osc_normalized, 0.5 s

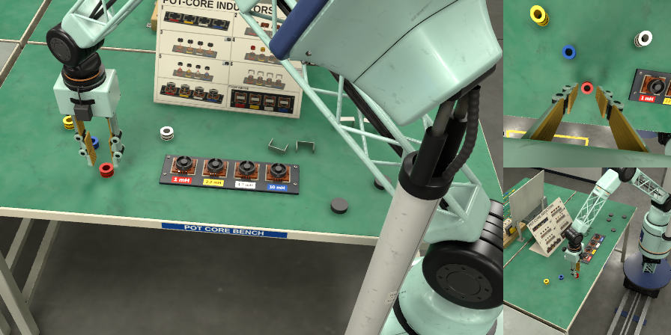R 644 578 61, 0 -2 -100, -34 -94 2, 48. Base. Camera -373 542 1065, 65 -22 -73, -28 -96 5

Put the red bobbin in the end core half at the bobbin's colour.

[0.000, 0.000, -0.017, 0.010, 0.012, 0.000, 0.45, 0.000, 0.000, 0.000]
